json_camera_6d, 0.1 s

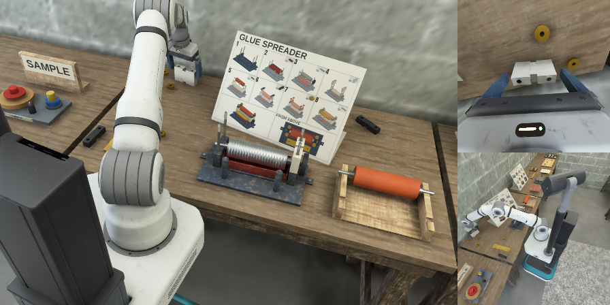R -164 -311 1432, 4 60 80, -88 -35 31, 110. Base. Camera 794, 6 -74 -67
{"arm": {"position": [-0.164, -0.311, 1.432], "rotation": [-0.464, 0.719, -0.517, -0.885, -0.349, 0.309], "gripper": 0.110}, "base": [0.000, 0.000, 0.000]}

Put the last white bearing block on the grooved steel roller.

{"arm": {"position": [-0.164, -0.312, 1.432], "rotation": [-0.464, 0.719, -0.517, -0.885, -0.349, 0.309], "gripper": 0.076}, "base": [0.000, 0.000, 0.000]}
